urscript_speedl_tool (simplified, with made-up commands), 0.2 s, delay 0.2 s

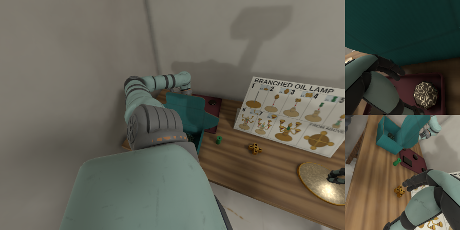R 425 381 42, 0 100 2, -57 -1 82, 81, tips 13 -10 103, 18 89 104, 3 90 105. L 43 527 494, -6 100 0, -34 -2 94, 64, tips 12 -1 104, 18 -77 105, 3 -78 105. Base. Head 78 46. Camera 602, -7 73 68, 100 9 0

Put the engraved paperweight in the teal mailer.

right: speedl(in_tool([0.000, 0.000, 0.000, 0.00, 0.00, 0.00]), a=5)
right: rq_move(0)
right: set_thumb([0.000, 0.000, 0.000])
right: set_index([0.000, 0.000, 0.000])
right: set_middle([0.000, 0.000, 0.000])
left: speedl(in_tool([0.000, 0.000, 0.000, 0.00, 0.00, 0.00]), a=5)
left: rq_move(55)
left: set_thumb([0.000, 0.000, 0.000])
left: set_index([0.000, 0.000, 0.000])
left: set_middle([0.000, 0.000, 0.000])
set_base([0.000, 0.000, 0.00])
set_head([0.00, 0.00])
